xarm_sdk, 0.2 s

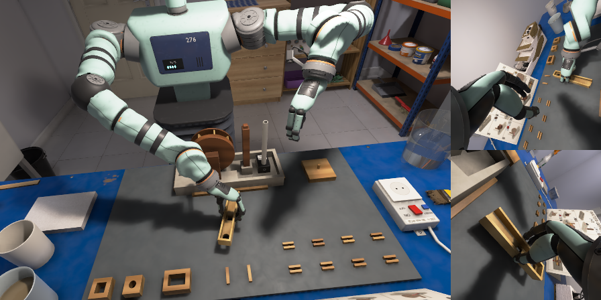R 530 101 56, 23 -7 -97, 28 96 0, 28, tips 12 20 107, 20 61 107, 2 61 106. L 500 272 310, 0 0 -100, -82 57 0, 32, tips 12 -17 104, 18 -62 106, 4 -61 105. Base. Camera 933 106 650, -75 0 -66, 7 99 -7
right.set_servo_cartesian([530.1, 101.2, 56.4, 180.0, 14.0, 163.7])
right.set_gripper_position(299)
right.move_thumb(12.3, 20.4, 106.8)
right.move_index(20.2, 61.2, 106.8)
right.move_middle(2.0, 61.5, 106.5)
left.set_servo_cartesian([499.9, 272.5, 310.3, 180.0, -0.3, -124.7])
left.set_gripper_position(339)
left.move_thumb(12.5, -16.7, 104.5)
left.move_index(17.7, -61.6, 105.5)
left.move_middle(3.8, -61.4, 105.0)
base.move(0.0, 0.0, 0.0)

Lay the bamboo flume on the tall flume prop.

right.set_servo_cartesian([519.1, 138.3, 89.7, 180.4, 14.2, 177.8])
right.set_gripper_position(141)
right.move_thumb(12.9, 47.6, 99.2)
right.move_index(19.2, 48.8, 104.4)
right.move_middle(3.0, 46.8, 101.5)
left.set_servo_cartesian([499.1, 273.3, 310.5, 180.0, -0.3, -124.7])
left.set_gripper_position(345)
left.move_thumb(12.7, -17.3, 104.5)
left.move_index(17.6, -61.8, 105.5)
base.move(0.2, -0.1, 0.0)
